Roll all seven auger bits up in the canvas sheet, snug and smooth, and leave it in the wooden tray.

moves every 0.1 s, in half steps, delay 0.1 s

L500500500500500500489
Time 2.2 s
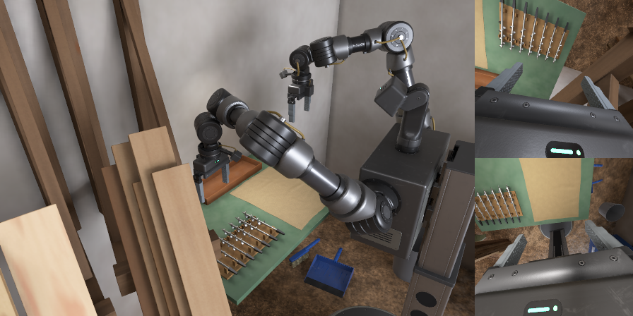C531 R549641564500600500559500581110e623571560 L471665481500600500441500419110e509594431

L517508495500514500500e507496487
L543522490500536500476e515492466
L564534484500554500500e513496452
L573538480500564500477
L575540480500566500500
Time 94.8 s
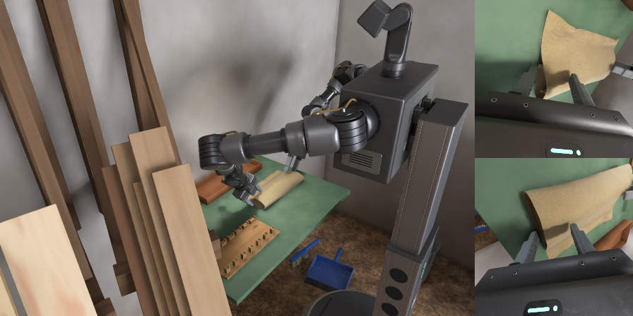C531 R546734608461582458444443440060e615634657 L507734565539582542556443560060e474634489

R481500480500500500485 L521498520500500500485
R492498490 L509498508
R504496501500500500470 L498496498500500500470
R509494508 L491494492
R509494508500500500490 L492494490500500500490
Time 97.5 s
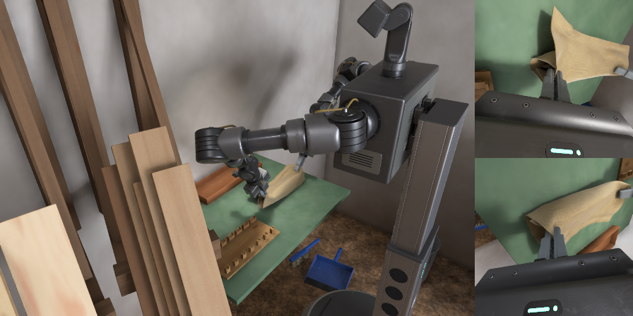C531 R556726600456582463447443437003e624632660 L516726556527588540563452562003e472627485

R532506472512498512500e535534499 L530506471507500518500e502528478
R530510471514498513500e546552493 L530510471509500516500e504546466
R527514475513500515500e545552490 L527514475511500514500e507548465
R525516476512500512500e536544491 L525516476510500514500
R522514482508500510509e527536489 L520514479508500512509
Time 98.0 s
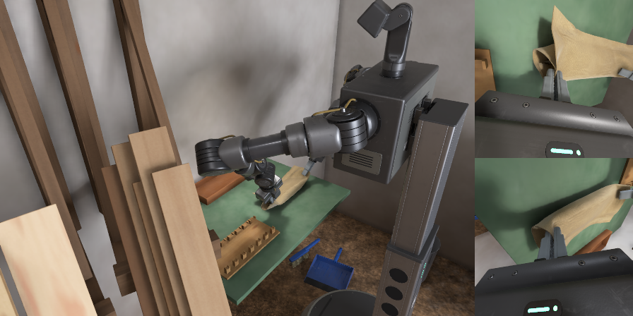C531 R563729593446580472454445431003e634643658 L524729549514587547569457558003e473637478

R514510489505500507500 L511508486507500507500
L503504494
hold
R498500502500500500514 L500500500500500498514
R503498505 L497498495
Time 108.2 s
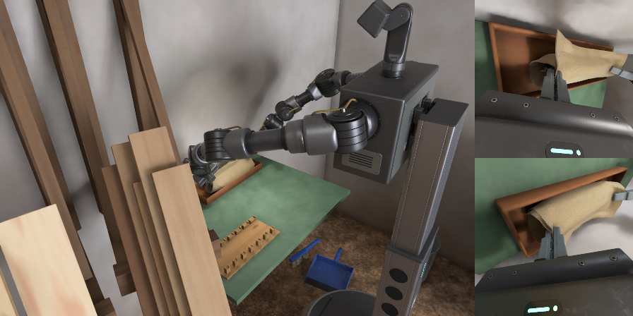C531 R497726629437573474464443426003e594639644 L458726586514579559570450550003e477635499

R507512497
L501504496498500500500
hold
hold
R500500502500500500509 L500500498500500500510
L500500498500500500509
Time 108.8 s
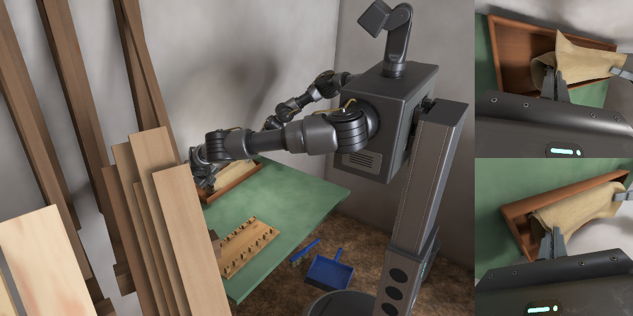C531 R498728629438574473463443427003e593640644 L459727586515580559570449551003e478636499

L498500498
hold
R500498498500500500514 L500500500500500502514
R506496503 L497498495
R508494510500500500510 L492496490500500500524
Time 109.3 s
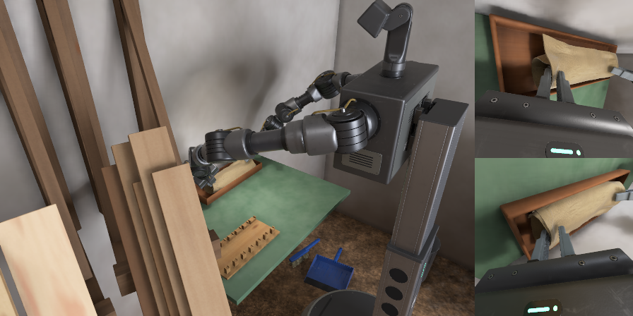C531 R498728629438574473463443427026e594640644 L458728585515580559570450551012e478636499

R510496512 L490496490
R511494508500500500503e509488508 L492494490500500500512
R511482504e510478514 L498482489
R514466501500500500504 L502466488500500500503
R517458497 L507456485
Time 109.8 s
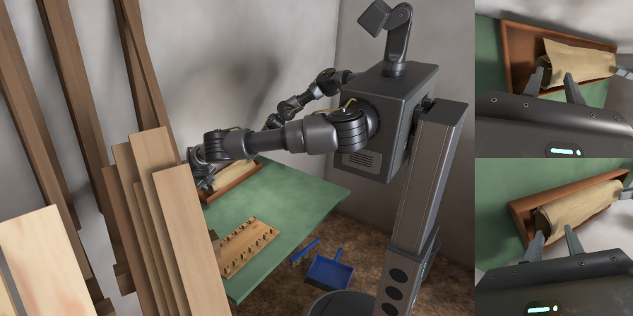C531 R501725631438574474463443427043e597636648 L457725582515580558570450551042e476633495

R522452494500500500505 L512450482500500500505
R530448483496500497500 L523450478497500495500
R540450473495500493505 L538450473493500493505e483452470
R550454461492500490500 L555454466492500490500e484452464
R557460450488500488504 L566460462490500488505e489456463
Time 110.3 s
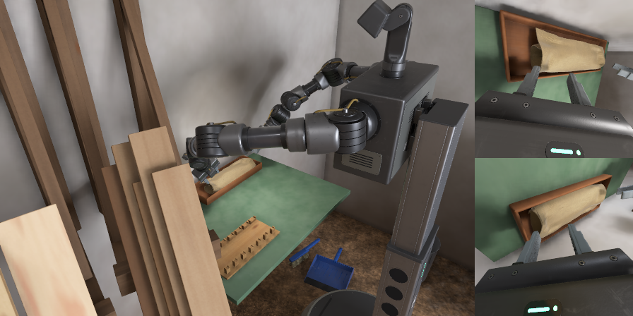C531 R508712627440575472461442428052e604625654 L463712577517581556568449553052e471621486

R560464444486500487500 L573464459488502488500
R556462444488498488503 L573462461486502487503
R550468451488498488500 L566468466488500488500
R540474461490498490500 L552474473490500490500
R525488478 L530486483
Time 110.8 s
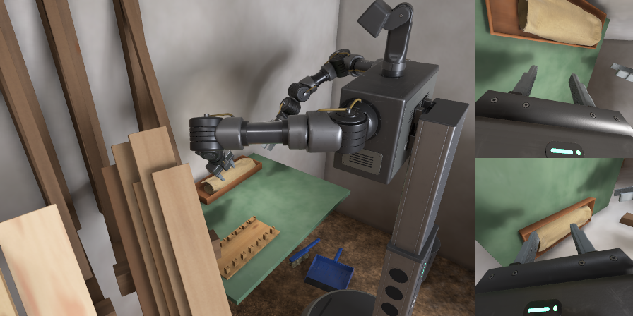C531 R523703614449578464455440434059e611619658 L480703567525584548562448558060e470613479

hold
hold
R498500502 L500500502500500498500
hold
R500498500502500500500
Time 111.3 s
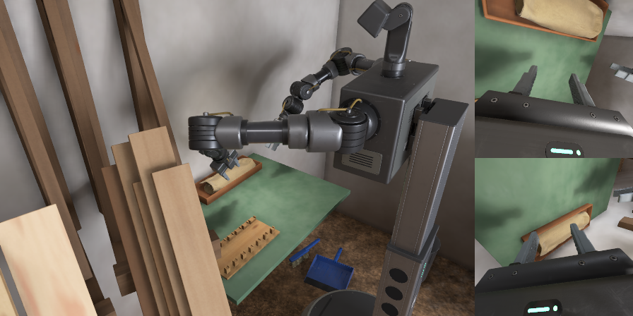C531 R525702612450578463454439435059e612619658 L483702566527584547562447559060e469613478

R495498503513502509500 L500500498
R490500508524502515500e498496500
R489502512531502518500e496494499
R488500512531504520500e498500500
R486500511531504520500e498514498
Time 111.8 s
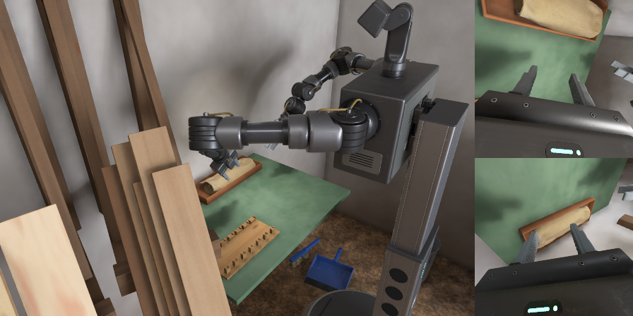C531 R523702614441578477459447426059e611618658 L483702566527584547562447559060e469613478

R486498511531504520500e500520498
R488500512530504522500e500520498
R489500512529504520500e502524498
R493500507520504512500e498518498
R498500502
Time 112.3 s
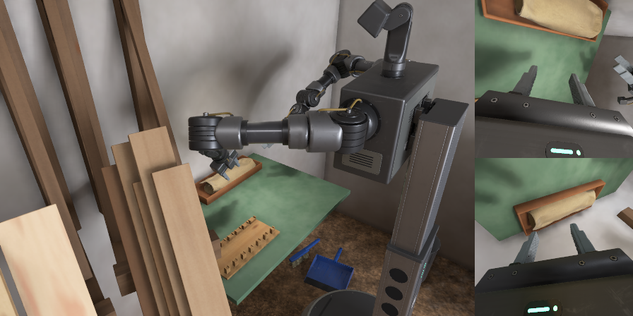C531 R520702617428570497464460415059e611622658 L483702566527584547562447559060e469613478

hold
hold
hold
hold
hold
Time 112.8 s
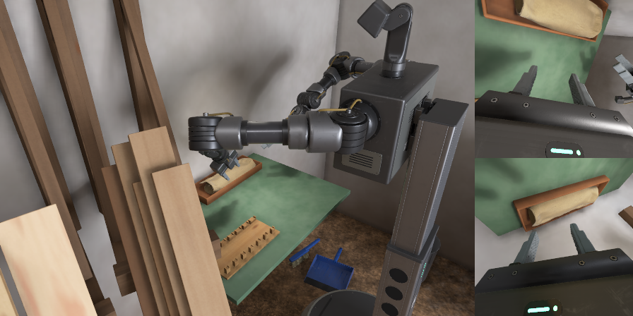C531 R519702617427568500464462414059e611623658 L483702566527584547562447559060e469613478

hold
hold
hold
hold
hold
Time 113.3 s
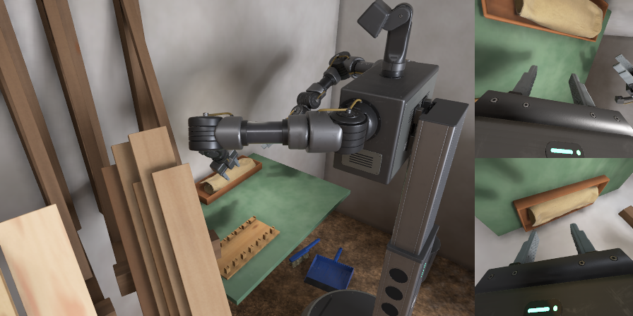C531 R519702617427568500464462414059e611623658 L483702566527584547562447559060e469613478

done
